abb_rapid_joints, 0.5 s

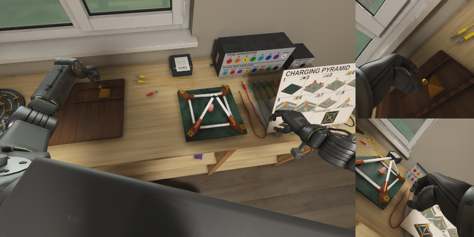R joints 34 84 -68 123 8 -19 67, 453 -278 194, 31 14 -94, 86 39 34, 20, tips 12 23 104, 20 56 105, 6 55 105, -8 34 56, -18 33 50. L joints 33 47 -21 53 46 -47 7, 580 540 103, 0 0 -100, -94 -33 0, 28, tips 13 -19 104, 20 -59 106, 6 -60 105, -8 -34 55, -18 -33 49. Torso joints 822. Base. Head 12 60. Camera 118 14 695, 49 10 -87, 21 -98 0
T_ROB_R: MoveAbsJ [33.8,84.0,-67.5,123.4,7.8,-18.8,67.1], vmax, fine, tool0;
T_ROB_R: g_MoveTo 19.8;
T_ROB_R: Set_thumb [12.4,23.1,104.0];
T_ROB_R: Set_index [20.3,55.8,105.1];
T_ROB_R: Set_middle [5.7,55.3,105.0];
T_ROB_R: Set_ring [-8.3,33.7,55.5];
T_ROB_R: Set_little [-17.6,32.5,50.2];
T_ROB_L: MoveAbsJ [32.5,46.8,-20.5,53.3,45.8,-46.6,7.2], vmax, fine, tool0;
T_ROB_L: g_MoveTo 27.9;
T_ROB_L: Set_thumb [12.8,-19.1,104.3];
T_ROB_L: Set_index [20.1,-59.3,105.5];
T_ROB_L: Set_middle [5.5,-60.0,105.0];
T_ROB_L: Set_ring [-8.0,-34.2,55.3];
T_ROB_L: Set_little [-18.3,-32.9,49.5];
Set_torso [821.5];
Set_base [0.0,0.0,0.0];
Set_head [12.1,60.0];

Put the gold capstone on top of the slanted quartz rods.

T_ROB_R: g_MoveTo 20.1;
T_ROB_R: Set_thumb [12.4,22.2,104.5];
T_ROB_R: Set_index [20.3,56.4,105.6];
T_ROB_R: Set_middle [5.7,55.2,105.0];
T_ROB_R: Set_ring [-8.4,33.7,55.6];
T_ROB_R: Set_little [-17.8,32.7,49.8];
T_ROB_L: MoveAbsJ [33.2,43.5,-20.9,45.9,47.1,-40.9,2.3], vmax, fine, tool0;
T_ROB_L: g_MoveTo 27.8;
T_ROB_L: Set_thumb [12.9,-18.9,104.3];
T_ROB_L: Set_index [20.1,-60.0,105.5];
T_ROB_L: Set_ring [-8.0,-34.2,54.8];
T_ROB_L: Set_little [-18.0,-32.9,49.3];
